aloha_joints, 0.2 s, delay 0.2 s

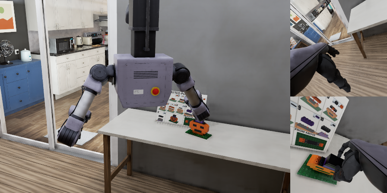R joints 9 33 82 3 -75 60, 473 -584 148, -4 4 -100, 48 -87 -5, 15, tips 15 25 108, 23 66 109, 5 45 63, -12 43 56, -28 39 51. L joints -31 29 129 12 -59 21, 330 350 148, 0 0 -100, -100 0 0, 96, tips 15 12 123, 26 -105 124, 5 -106 125, -16 -106 122, -40 -102 103. Torso joints 528. Base. Camera -1353 294 929, 93 -22 -30, -22 -98 2
[-0.547, 0.500, 2.251, 0.206, -1.024, 0.361, 1.00, 0.015, 0.012, 0.123, 0.026, -0.105, 0.124, 0.005, -0.106, 0.125, -0.016, -0.106, 0.122, -0.040, -0.102, 0.103, 0.160, 0.583, 1.426, 0.060, -1.302, 1.042, 0.16, 0.015, 0.025, 0.108, 0.023, 0.066, 0.109, 0.005, 0.045, 0.063, -0.012, 0.043, 0.056, -0.028, 0.039, 0.051, 0.528, 0.000, 0.000, 0.000]

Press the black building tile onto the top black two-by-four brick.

[-0.548, 0.500, 2.251, 0.207, -1.025, 0.362, 1.00, 0.015, 0.012, 0.123, 0.026, -0.105, 0.124, 0.005, -0.106, 0.125, -0.016, -0.106, 0.122, -0.040, -0.102, 0.103, 0.164, 0.582, 1.420, 0.061, -1.302, 1.039, 0.23, 0.015, 0.019, 0.109, 0.023, 0.070, 0.109, 0.005, 0.045, 0.063, -0.012, 0.041, 0.056, -0.027, 0.040, 0.051, 0.528, 0.000, 0.000, 0.000]
